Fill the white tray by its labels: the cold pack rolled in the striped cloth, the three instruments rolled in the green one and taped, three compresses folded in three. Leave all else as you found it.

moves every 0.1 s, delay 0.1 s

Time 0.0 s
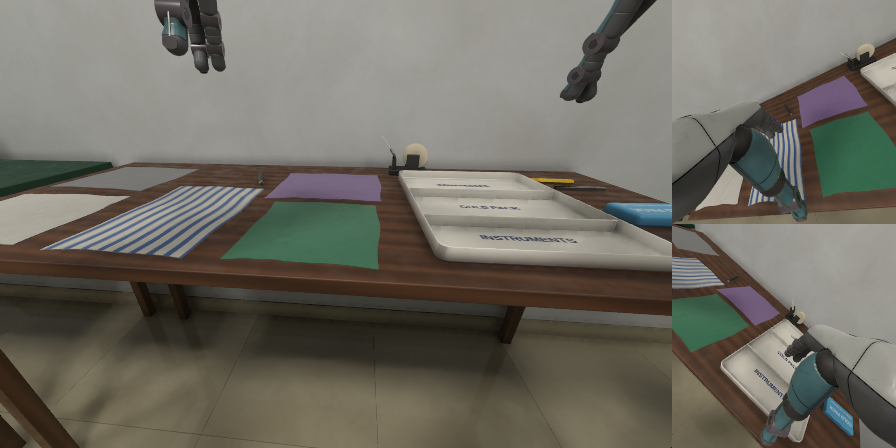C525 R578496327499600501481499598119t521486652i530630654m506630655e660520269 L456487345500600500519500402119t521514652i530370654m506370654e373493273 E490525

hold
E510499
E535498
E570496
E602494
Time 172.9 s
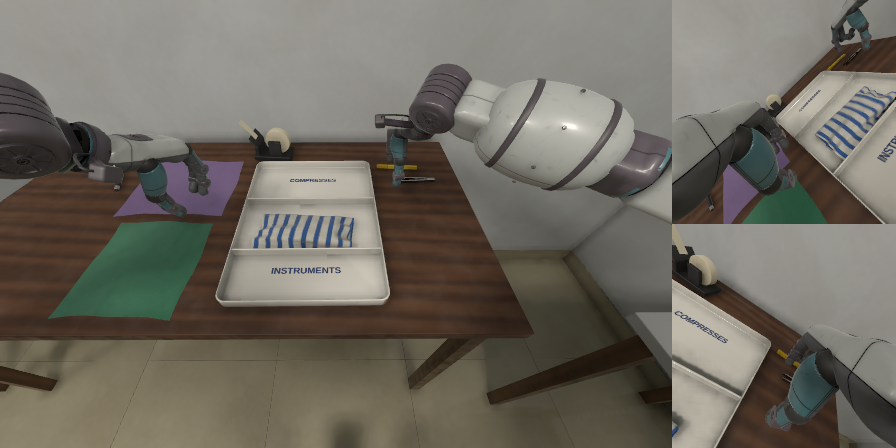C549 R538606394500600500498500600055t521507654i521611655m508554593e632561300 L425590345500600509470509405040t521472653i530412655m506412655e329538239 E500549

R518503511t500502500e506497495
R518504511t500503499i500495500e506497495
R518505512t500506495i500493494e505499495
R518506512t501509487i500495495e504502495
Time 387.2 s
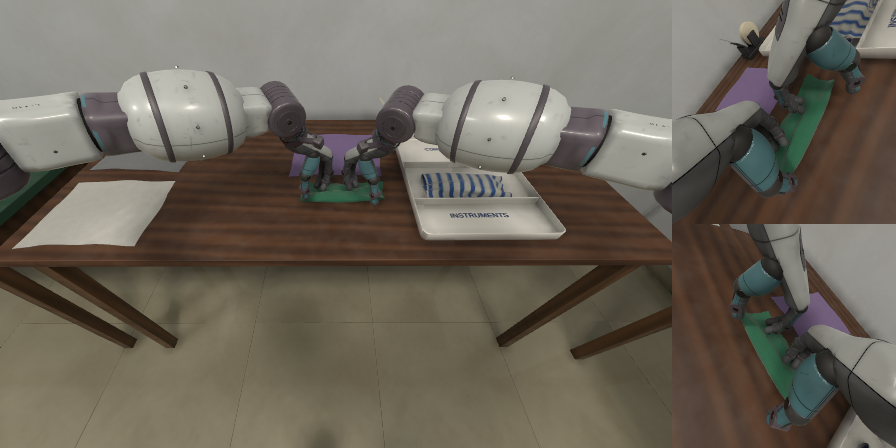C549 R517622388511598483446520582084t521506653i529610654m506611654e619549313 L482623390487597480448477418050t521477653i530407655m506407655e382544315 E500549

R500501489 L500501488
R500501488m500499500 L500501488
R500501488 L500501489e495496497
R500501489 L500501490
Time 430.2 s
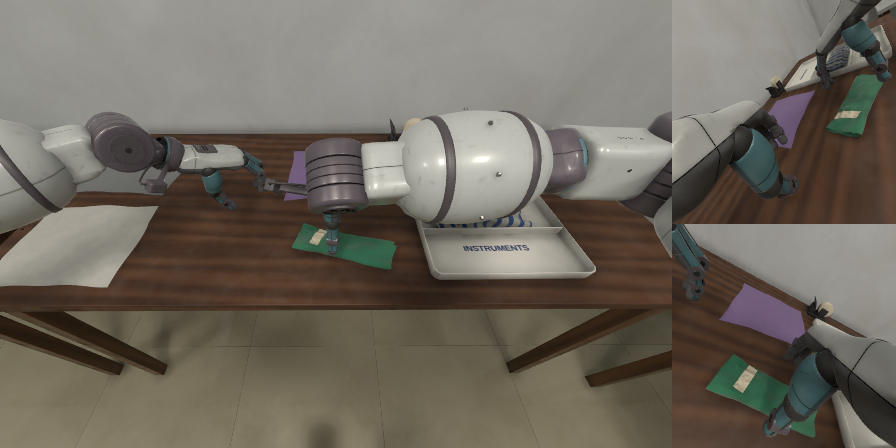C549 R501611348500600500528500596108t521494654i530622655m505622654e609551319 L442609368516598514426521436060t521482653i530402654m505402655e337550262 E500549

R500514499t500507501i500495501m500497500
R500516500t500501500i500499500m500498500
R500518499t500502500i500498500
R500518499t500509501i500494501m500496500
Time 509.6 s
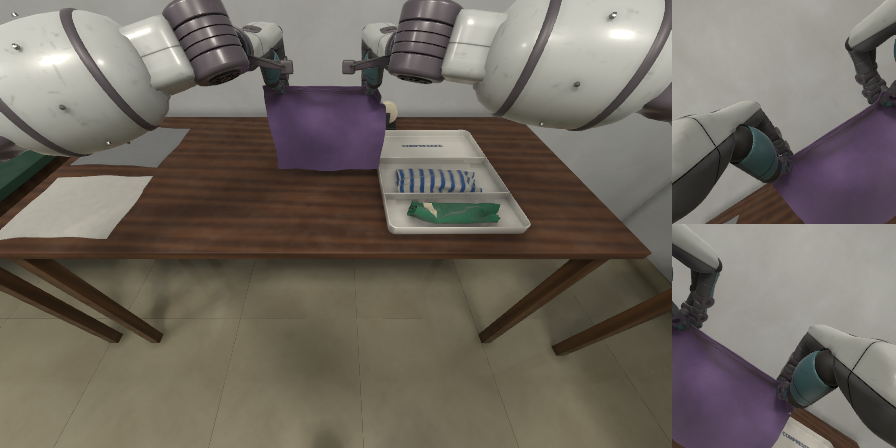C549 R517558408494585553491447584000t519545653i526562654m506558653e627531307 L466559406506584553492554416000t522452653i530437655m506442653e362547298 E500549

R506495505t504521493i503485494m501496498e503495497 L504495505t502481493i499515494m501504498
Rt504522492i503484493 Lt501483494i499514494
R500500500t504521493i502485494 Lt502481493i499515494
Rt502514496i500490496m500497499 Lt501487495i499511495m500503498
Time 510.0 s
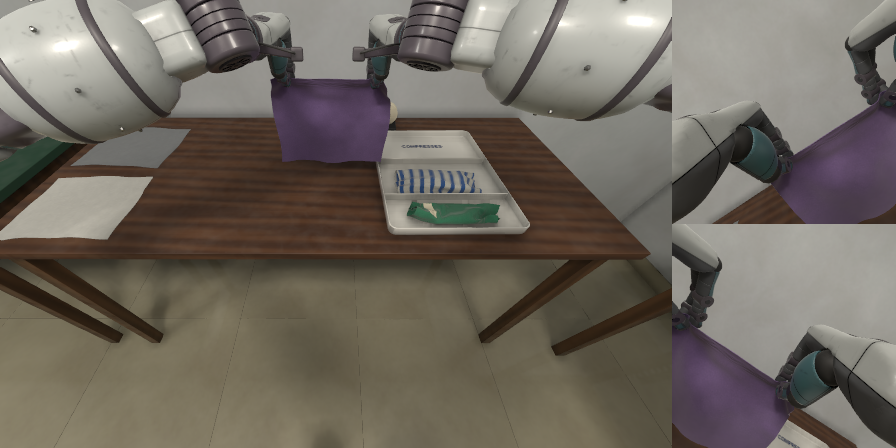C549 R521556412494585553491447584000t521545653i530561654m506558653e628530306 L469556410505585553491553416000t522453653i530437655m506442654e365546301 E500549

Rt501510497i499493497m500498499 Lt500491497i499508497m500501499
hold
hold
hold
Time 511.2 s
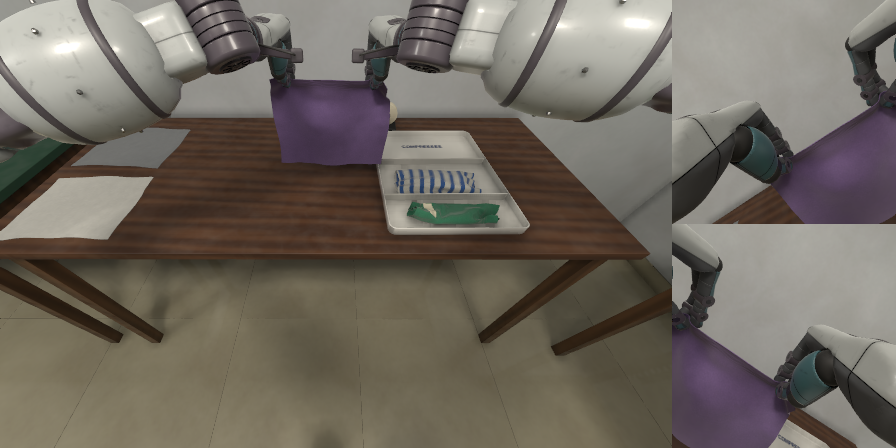C549 R520556412494585553491447584000t521546653i531561654m506559654e628530306 L469556410505585553492553416000t522453653i530437655m506441653e365546301 E500549

hold
hold
hold
hold
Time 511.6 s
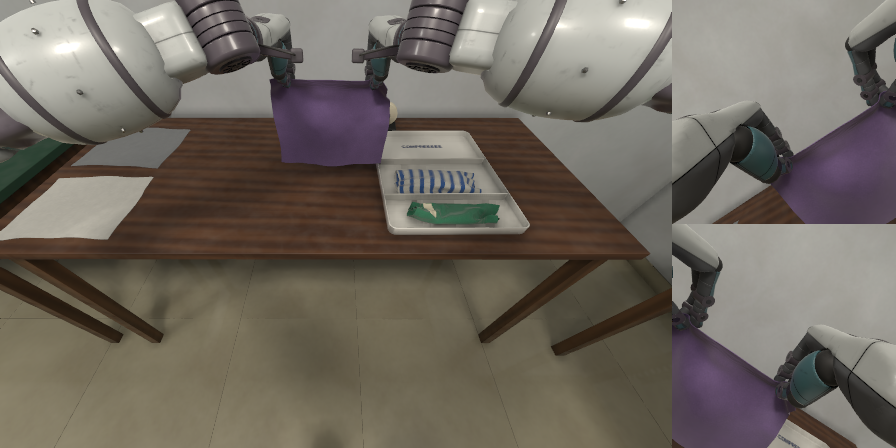C549 R520556412494585553491447584000t521546653i531561654m506559654e628530306 L469556410505585553492553416000t522453653i530437655m506441653e365546301 E500549

hold
hold
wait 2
R504499503 L504499503
R508498506 L508498506499500500500
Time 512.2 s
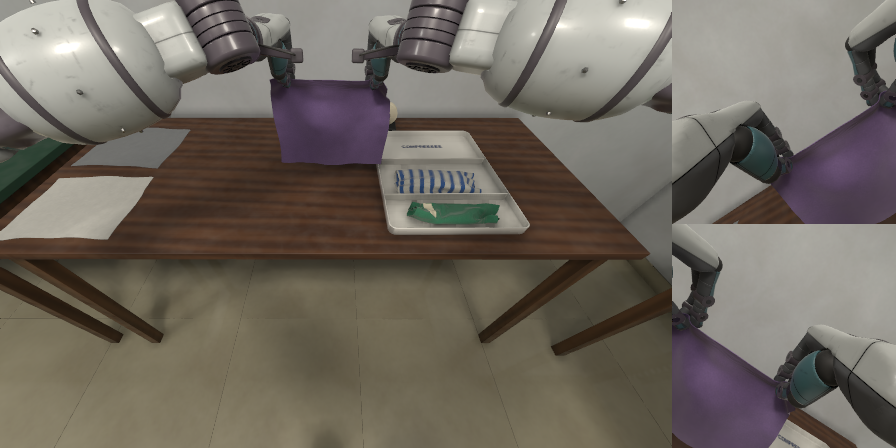C549 R520556412494585553491447584000t521546653i531561654m506559654e628530306 L469556410505585553492553416000t522453653i530437655m506441653e365546301 E500549

R515498510 L514498510
R519498513 L519497513
R522497516t501512497i498492497 L522497515
R523496517499500500500t501510497 L523496516500500500500e523496518
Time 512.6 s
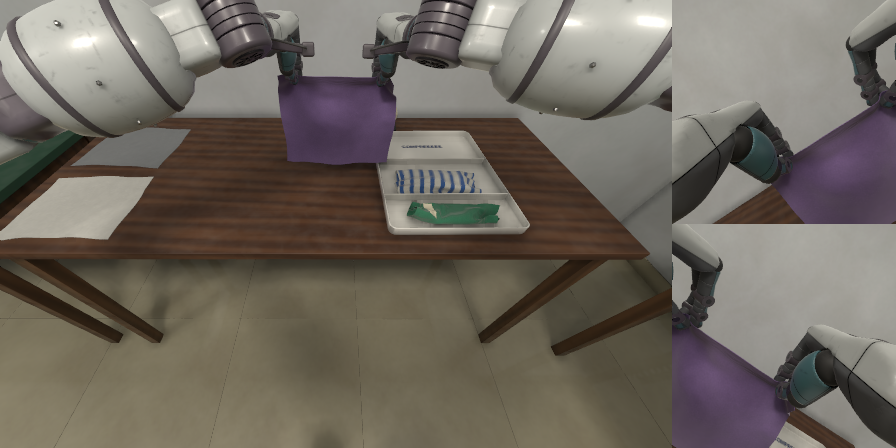C549 R526556415494585552491447585000t521546653i531561654m506559654e630530304 L474556414505585552492552415000t522453653i530437655m506441653e370546306 E500549

R524496517e507496494 L523497516e521495516
R523496516e506496494 L523497516500500500500t501490497i499509497m500502499
R523496516t502512497e506497494 L523496516t501487496i499511496m500503499
R524498517t502514495i500490496m500497498e505498495 L524497517499500500500t501485495i499512495m500504498
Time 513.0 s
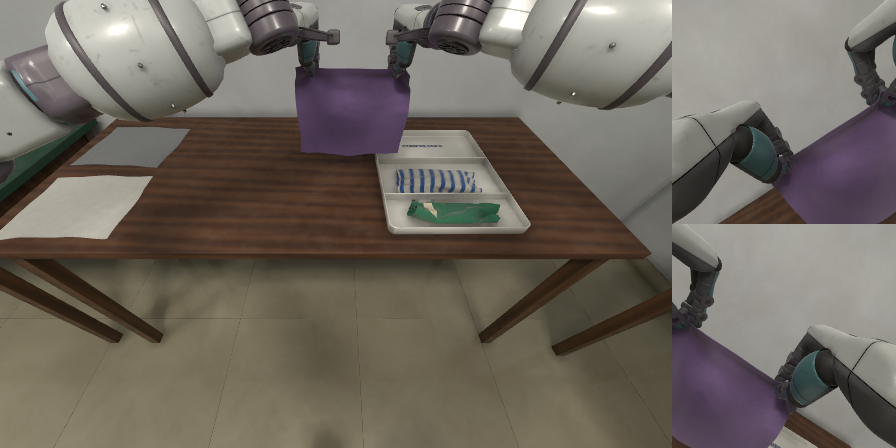C549 R535554422494586551491448585000t521546653i529561654m506559654e633529302 L484554420505585552492552415000t522453653i530437655m506441653e379544313 E500549

R524499517t502511497i500492497m500498499 L524499517t501486495m500503498
R524498517499500500500t502512496 L523498517t501488496i499509496m500502499
R524498516t501511497 L523498516t501487496i498511496
R523497516 L523497516500500500500t500491497i499509497m501501499
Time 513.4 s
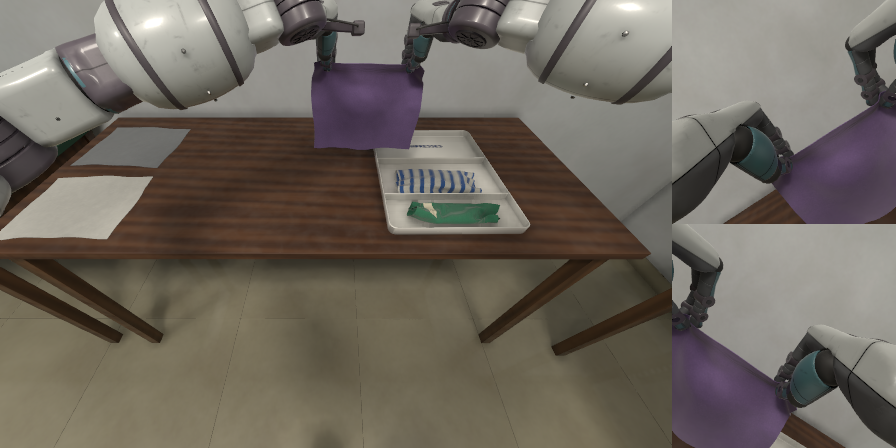C549 R543553428494586551491449585000t521546653i530561654m506559654e635528300 L492553427505586551492551414000t522453653i531437655m506442653e390543319 E500549

R523498516 L524498516t501489496i499510496m501502499e526496512
R524499517 L524498516t501486495i499511495m501503498e526496511
R524499517500500500500 L523499516500500500500t501483494i499513495m500504498e527496511
R524499517 L523500517t502481493i499515494m500505497e527497510
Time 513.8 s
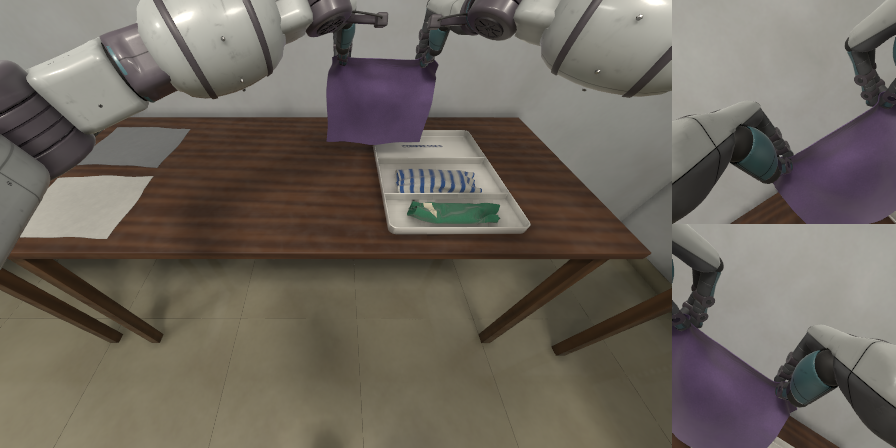C549 R554552436494586550491450586000t521546653i530561654m506559654e636528299 L503552434505586550492550414000t522453653i530437655m506441654e401541324 E500549

R524500516 L523500517t501484495i499513495m500504498e527498509
R524499516500500500500 L524499516t501481493i498514494m501505498e527497508
R525499517 L525499516t502479492i497515493m501505497
R525500518 L525500517500500500500t502478492i498516493
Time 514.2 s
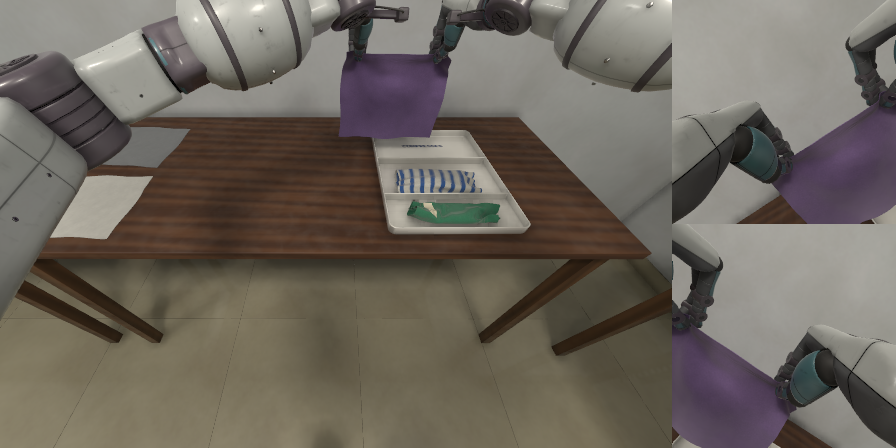C549 R564552443494587550491450586000t521546653i530561654m506559654e636528299 L513552441505587550491550414000t522453653i531438655m506442653e412540328 E500549

R525501518t501512496e497496503 L526501518
R526501518 L526501518
R526500518t501511497 L526501518
R526502518t502513495i499491496m501497498 L526501517
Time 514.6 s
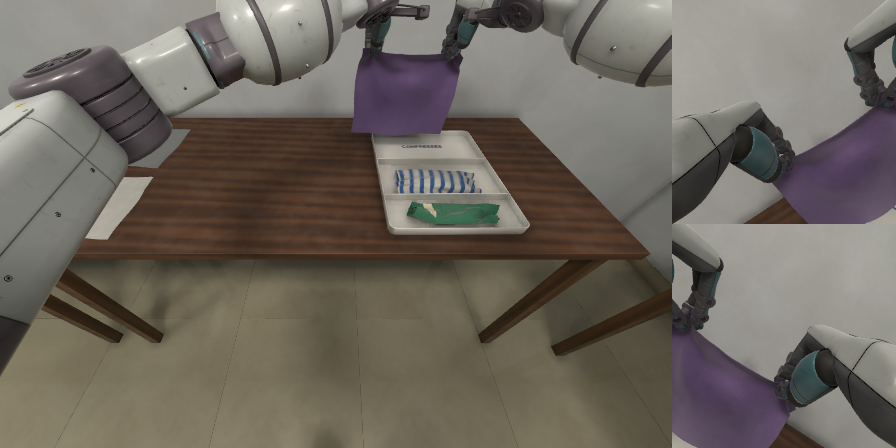C549 R575553450494587550490450586000t521546653i530561654m506559654e635527300 L523553449505587549491549413000t523452653i533438655m506442653e426539331 E500549

R526501518t502515495i499489496m501496498 L526501517
R526501517t502514495i499490496 L525501517
R525501516t502515495i498489496 L524502516e533495501
R523502516t502518494i498488495m500495498e493500507 L524501515
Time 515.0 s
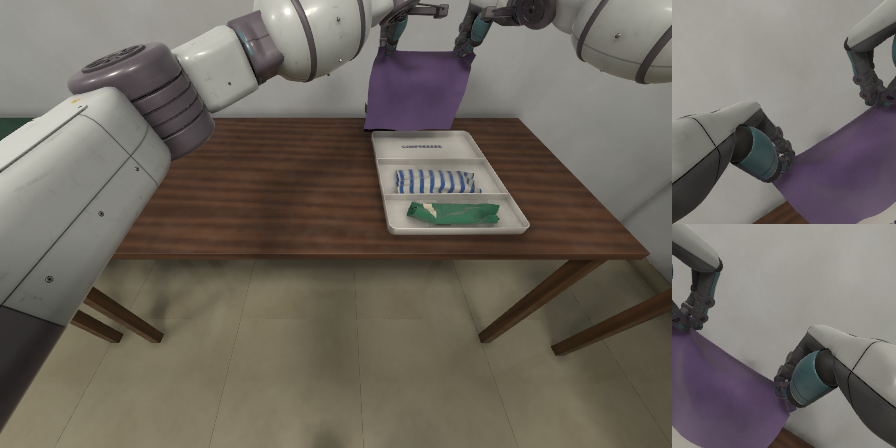C549 R585554458494587549490450586000t521546653i531560654m506559654e633528302 L534554456505587549491549413000t523452653i534438655m506442653e441539333 E500549

R522502515t502516495i499490496m500496498e493500506 L522502514
R521501514t502518494i499489496m500496498e493500506 L521502513
R520505512t502517495i499490496 L519504512e531493497
R517508511t502518494i499489496 L518507511e528491496
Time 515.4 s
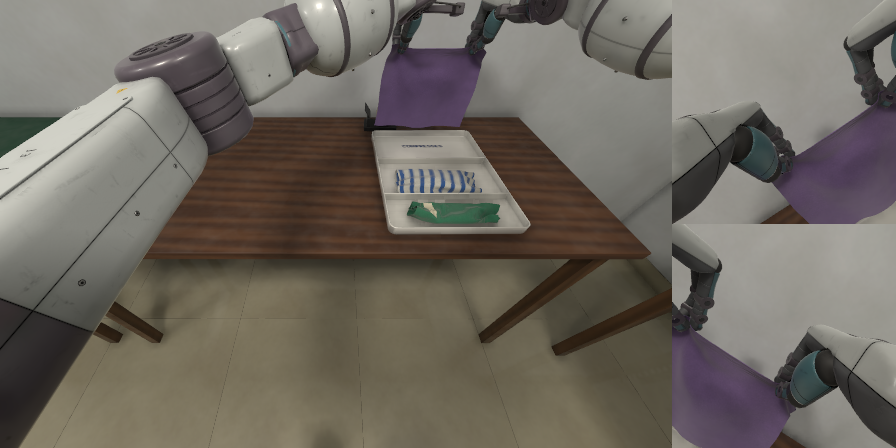C549 R595554464494587549490450586000t521545653i530560654m506559654e630528304 L543554462505587549491549413000t523452653i534438655m506442653e455536333 E500549

R515515509t502516495i500489496 L514513509e524498497
R512518507t502514495i500491496m500497498 L512518507e520505497
R509518505501501499500t501511497i499493498m500498499 L508519506t501482493i495514494m500505498
R506514504 L506515504t500489496i496509496m500502499
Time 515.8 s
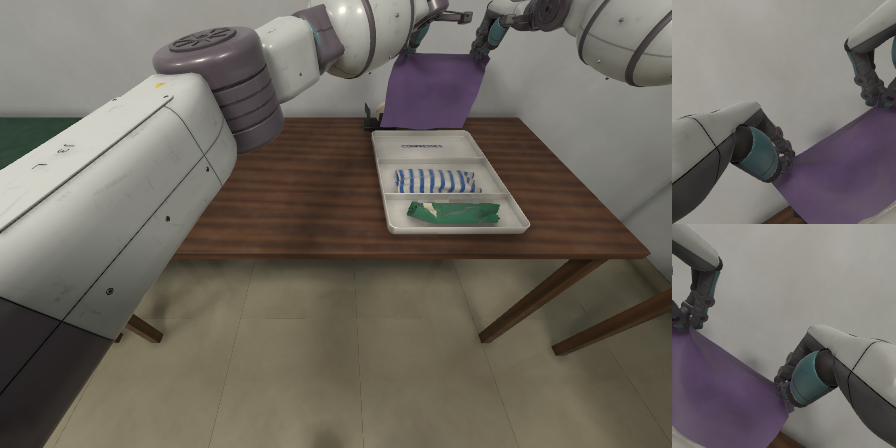C549 R601559468494587549490450586000t521546653i531560654m506559654e628531307 L549559466505587549491550414000t523452653i534438655m506442653e466535331 E500549

R503507502 L503507502t500492498i497508497m500501500
R501502500500500500500
hold
L499499499t501492497
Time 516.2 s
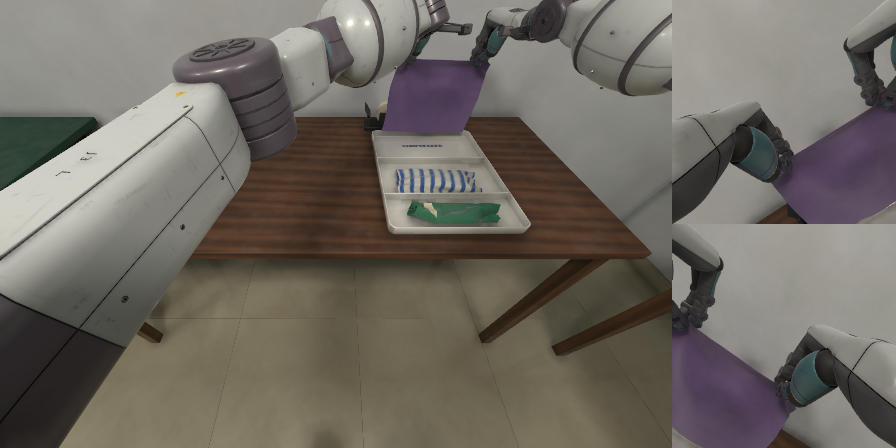C549 R602563468495587550491450586000t521545653i530560654m506559654e627533307 L551563467505587549491550414000t522452653i531437655m506442653e469537331 E500549

hold
hold
hold
hold
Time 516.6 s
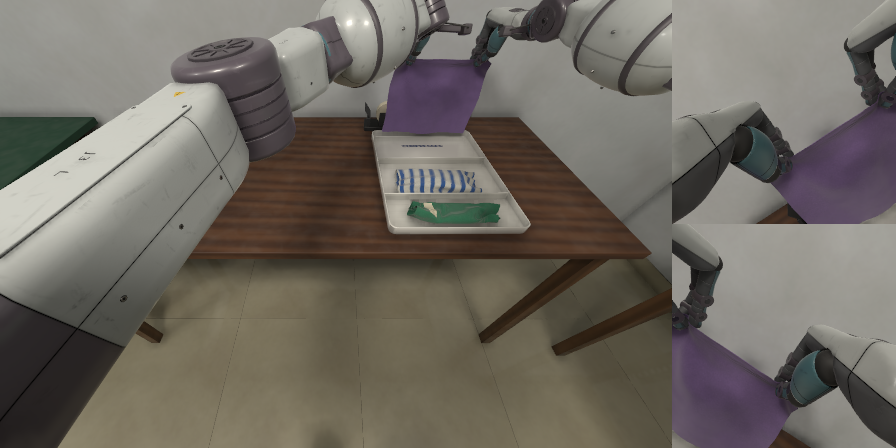C549 R603563468495587550491450586000t521545653i530560654m506559654e627533307 L551563467505587550491550414000t522452653i531437655m506442653e469537331 E500549

hold
hold
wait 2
R500502499 L500502499
R500504498 L500504498
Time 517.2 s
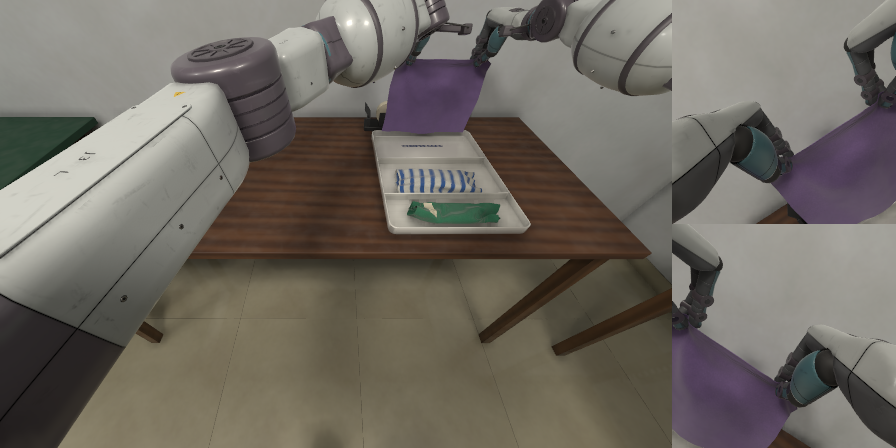C549 R602563468495587550491450586000t521545653i530560654m506559654e627533307 L551563467505587550491550414000t522452653i531437655m506442653e469537331 E500549

R500507497 L499507497
R500508495 L499509496
R500510494 L499511495
R500511493e506499496 L499511494
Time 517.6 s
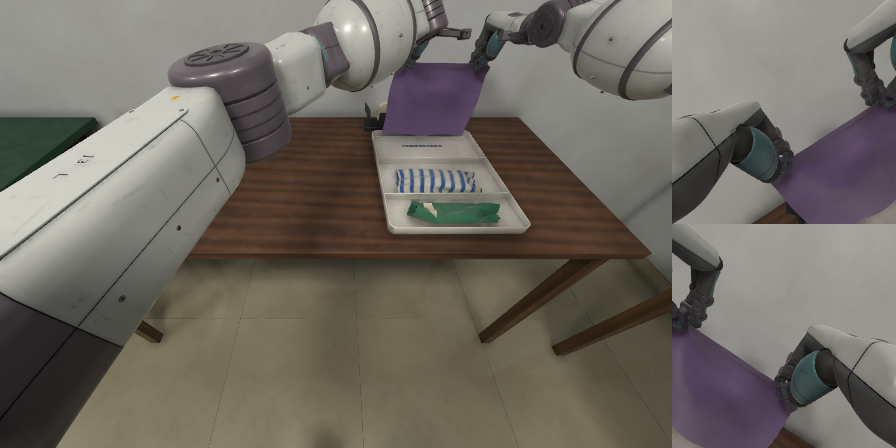C549 R602565468495587550491450586000t521545653i530560654m506559654e629534306 L551564466505587550491550414000t522452653i531437655m506442653e467538331 E500549

R499511493e506499495 L499510493
R500509492t502512496i499492497 L500509492
R500511491t502511496i499493497 L500510491
R501509491 L500509491
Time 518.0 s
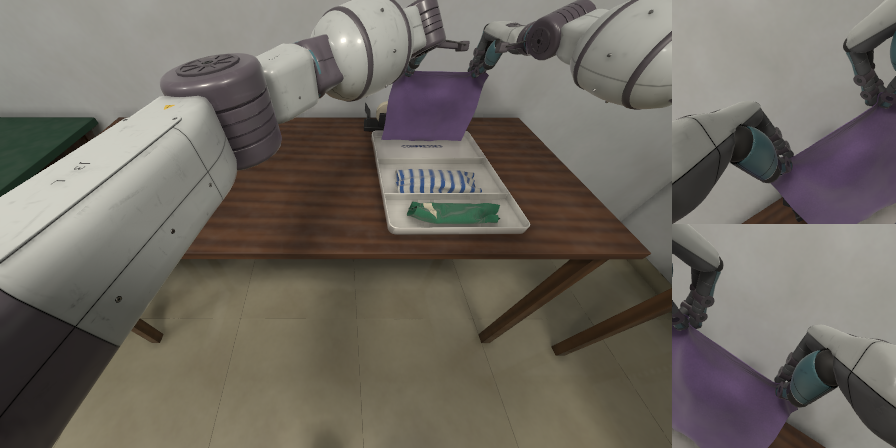C549 R602569465495586550491450586000t521545653i530560654m506559654e631534304 L551569463505587550491550414000t522452653i531437655m506442653e463541332 E500549

R500510490 L500509491
R500509490t502513496i500493497 L500509491
R500509490t502512497i500494498 L499509491
R500508490 L499509490
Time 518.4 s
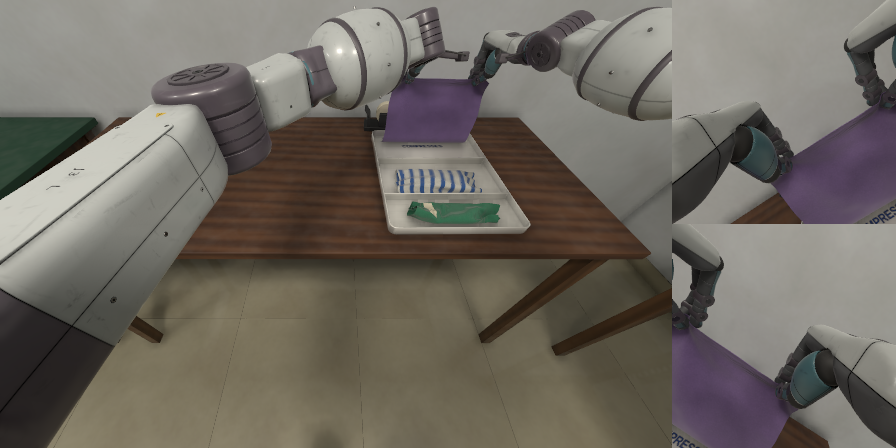C549 R602573460495586550491450586000t520544653i529559653m506559654e635536300 L551573459505587550491550414000t522452653i531437655m506442653e459544332 E500549

R500508490 L500508490e491502501
R500508490 L500508490e490501500
R500508490 L499507490
R500508489 L500508490
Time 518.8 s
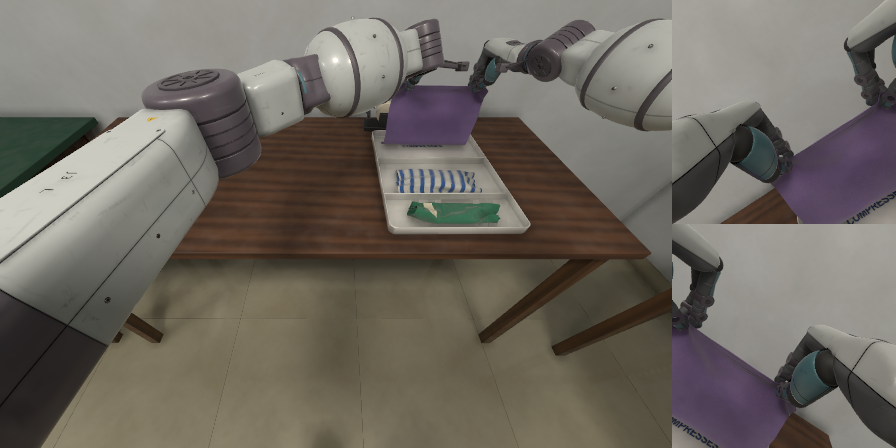C549 R602577456495586550491450586000t521545653i530560654m506559654e638538297 L551577455505587550491550414000t522452653i531437655m506442653e455545333 E500549

R500508490 L500508490
R500508490 L500509490
R500509490 L500509490
R500509490 L500509491
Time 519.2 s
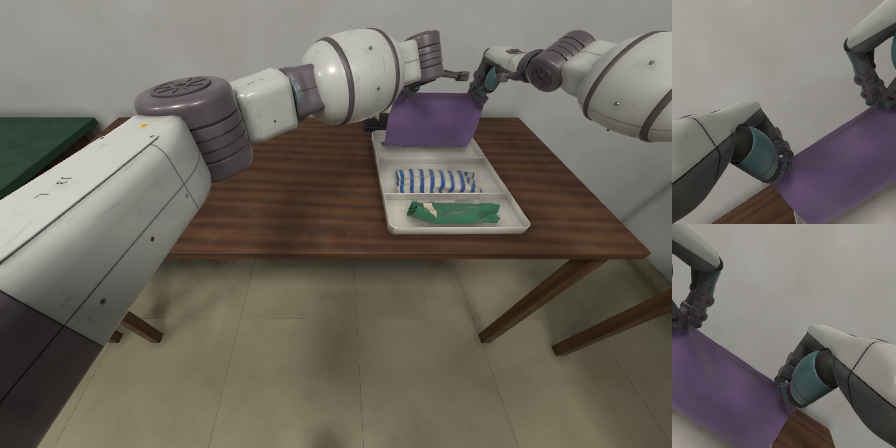C549 R602580452495586550491450586000t521545653i530560654m506559654e641540294 L551580451505587550491550414000t522452653i531437655m506442653e451548333 E500549

R500509491 L500508491
R500508491 L500508491
R500509491e505500494 L500509491
R500510492e505500493 L500510492
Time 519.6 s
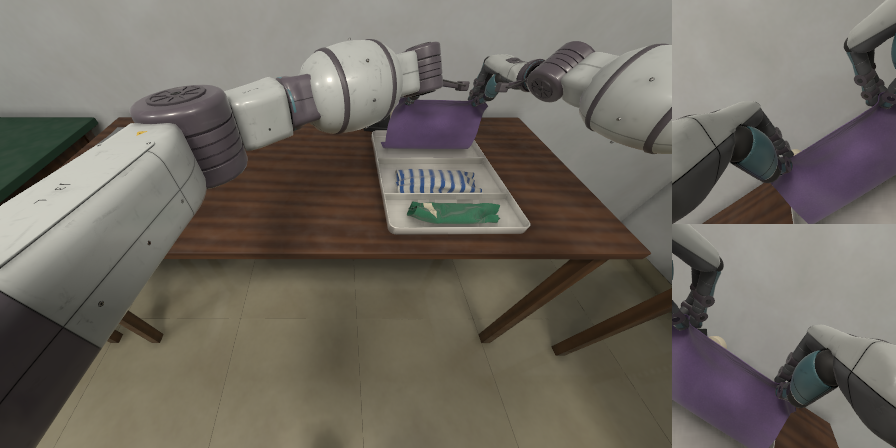C549 R602583449495586550491450586000t521545653i530560654m506559654e644543291 L551583447505587550491550414000t522452653i531437655m506442653e449550332 E500549

R500510492e504503496 L499510493
R500512493e504506494 L499512494
R500511498e501505498 L500511498
R501510504e497504504 L500510503
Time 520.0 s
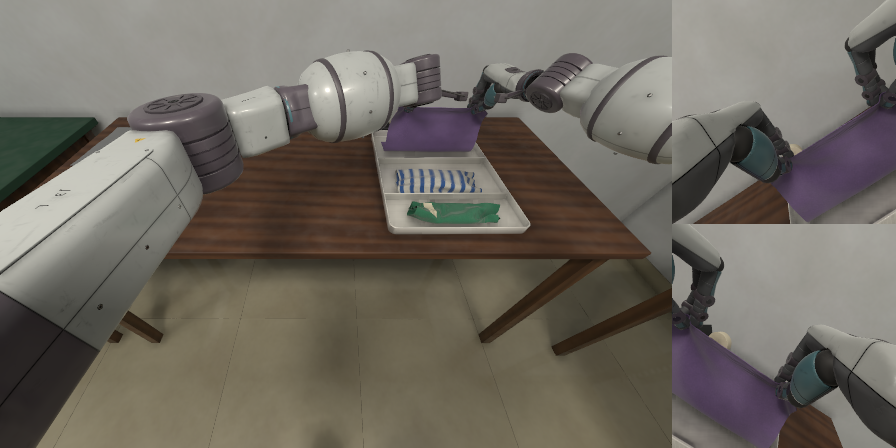C549 R602588445495586550491450586000t521545653i530560654m506559654e646544288 L551588444505587550491550414000t522452653i531437655m506442653e447553332 E500549

R500512507499500500500e495504505 L500511507
R500510508 L500511508
R500509508 L500510508t501490497i499509496
R500509508 L500510508t501491497i499509497
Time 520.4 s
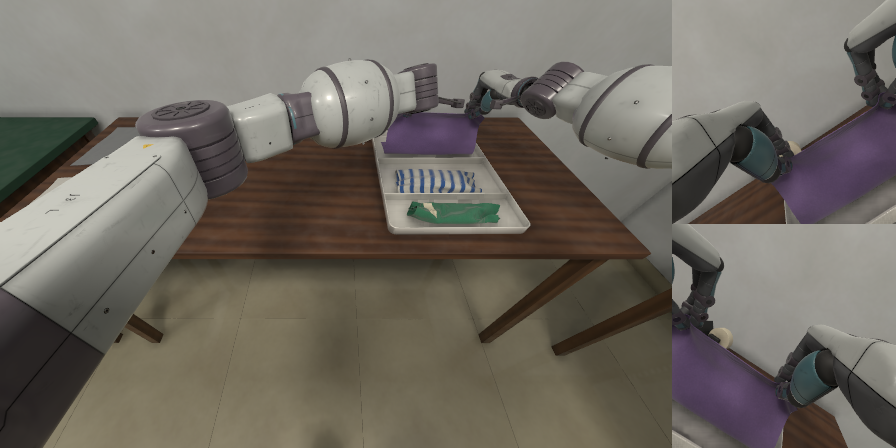C549 R602592447495587550491450586000t521545653i530560654m506559654e644545290 L551592446505587549491550414000t522452653i531437655m506442653e448555332 E500549

R500509509 L500508509e507501500
R500509510 L500508509e507500500
R500509510 L500508510
R501508510 L500509509
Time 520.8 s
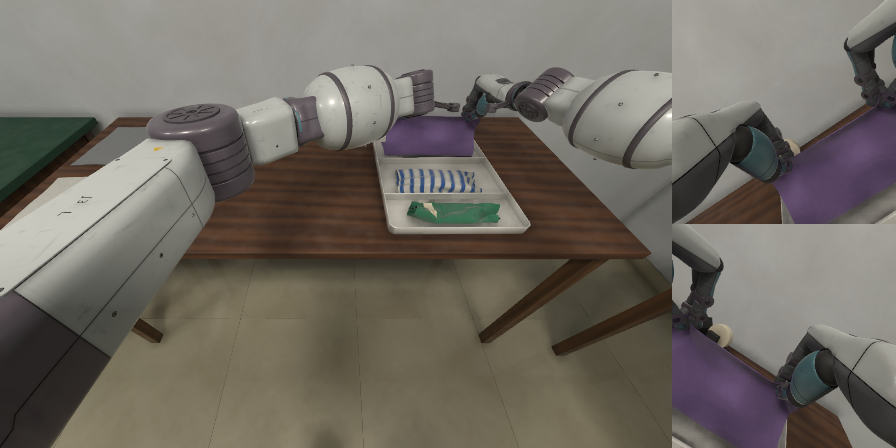C549 R602596451495587549491450586000t521545653i530560654m506559654e641547294 L551596449505587549491550414000t522453653i531438655m506442654e451555332 E500549

R500508509 L499509509
R500508509 L500508510
R501508510 L500508510
R501509510 L500508509
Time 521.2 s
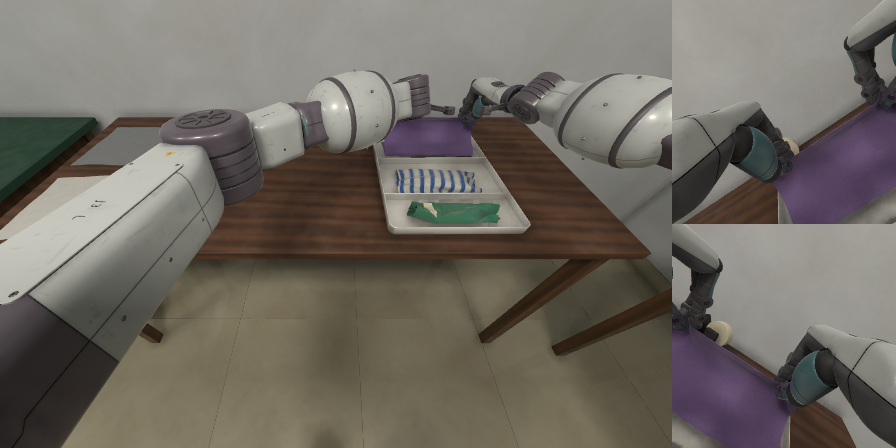C549 R602599454495587549491450586000t521545653i530560654m506559654e638548297 L551599453505587549491550414000t522453653i531438655m506442654e455557331 E500549

R500510510 L499509509
R500509509 L500509509
R500509509 L500509509
R501508509 L500509509
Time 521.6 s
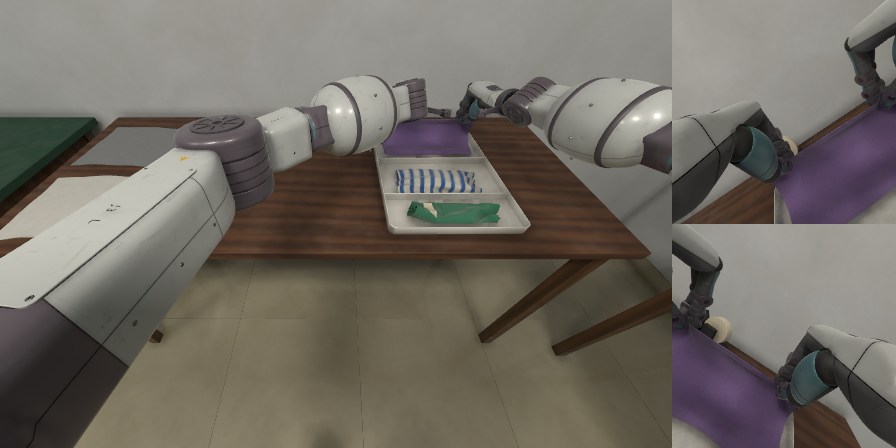C549 R602603459495587549491450586000t521545653i530560654m506559654e634549300 L551603457505587549491550414000t522453653i531438655m506442654e459559331 E500549

R500509509 L500509509
R500509509 L500509508
R500510507 L500508508t501488496i498510496m500502498
R501508506 L500508507t501491497i498508497m500501499
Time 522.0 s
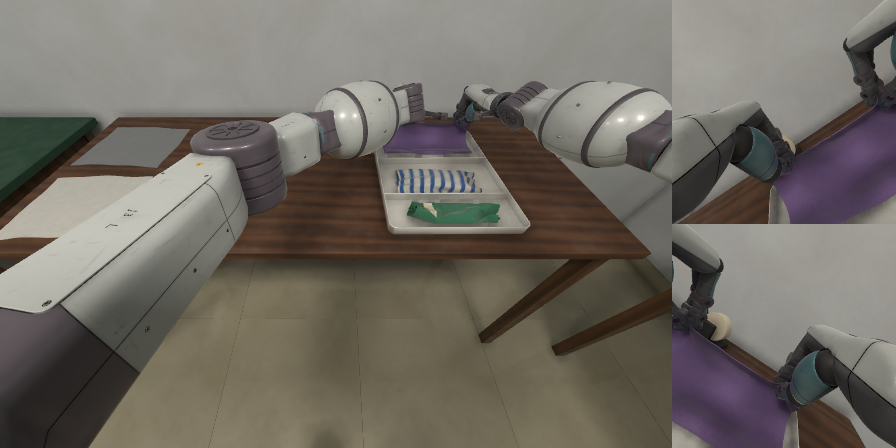C549 R602607462495587549491450586000t521545653i530560654m506559654e630550304 L551607461505587549491550414000t522453653i531438655m506442654e464561330 E500549

R501507505 L500507505
R500505504 L500506503
hold
hold
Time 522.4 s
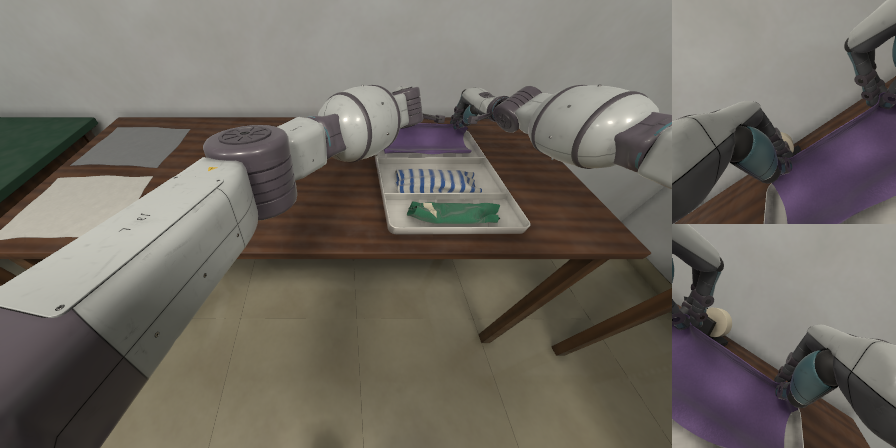C549 R602610464495587549491450586000t521545653i530560654m506559654e627551306 L551610463505587549491550414000t521453653i530438655m506442653e468562329 E500549

hold
hold
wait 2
R500502499 L499502500
R500504498501500500500 L499504498501500500500
